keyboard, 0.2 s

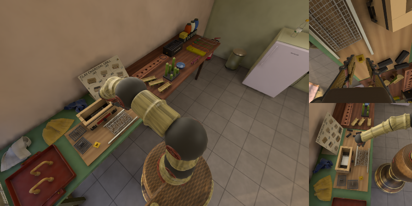R -219 842 568, 32 91 27, -44 -11 89, 35. Base. Camera 939, 0 82 58, 100 0 0

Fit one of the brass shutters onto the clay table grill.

> d17 r2 w11 k1 q6 l4
